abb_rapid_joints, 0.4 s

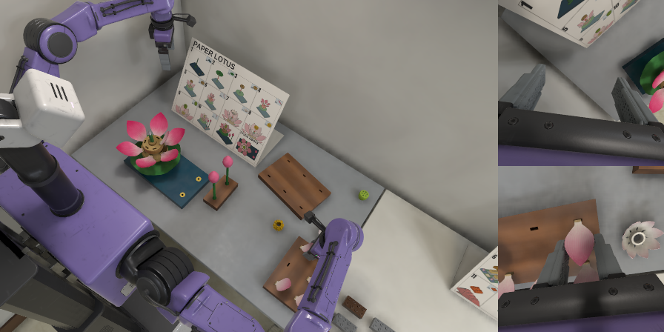R joints 149 94 24 100 -53 -99 128, 424 -472 62, 1 21 -98, 100 -1 1, 37. L joints 136 11 12 60 12 -93 159, 620 276 258, 0 0 -100, -80 -59 0, 94. Torso joints 647. Base. Camera -4 -458 1085, 46 26 -85, 59 -80 7
T_ROB_R: MoveAbsJ [149.4,94.1,24.2,100.4,-52.7,-98.7,128.3], vmax, fine, tool0;
T_ROB_R: g_MoveTo 37.1;
T_ROB_L: MoveAbsJ [136.4,10.9,11.7,60.4,11.6,-93.3,159.1], vmax, fine, tool0;
T_ROB_L: g_MoveTo 94.0;
Set_torso [647.5];
Set_base [0.0,0.0,0.0];

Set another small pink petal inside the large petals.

T_ROB_R: MoveAbsJ [151.3,92.8,29.6,103.1,-44.7,-110.1,128.5], vmax, fine, tool0;
T_ROB_R: g_MoveTo 36.5;
T_ROB_L: MoveAbsJ [136.4,10.9,11.7,60.3,11.6,-93.3,159.0], vmax, fine, tool0;
Set_base [-0.1,0.0,0.0];
